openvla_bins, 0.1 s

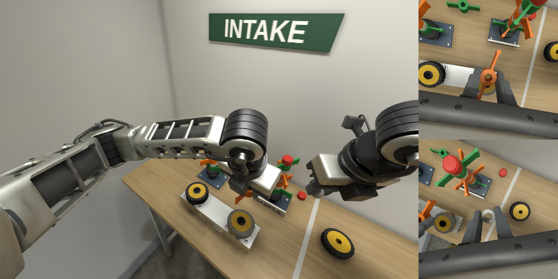R 242 110 366, 1 56 83, 100 1 -3, 23. L 97 119 400, 22 60 77, 77 38 -51, 27. Base. Camera 1340, 0 -80 -61

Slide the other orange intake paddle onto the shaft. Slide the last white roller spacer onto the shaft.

120 123 130 127 124 127 0 122 117 134 128 117 119 39 128 128 128
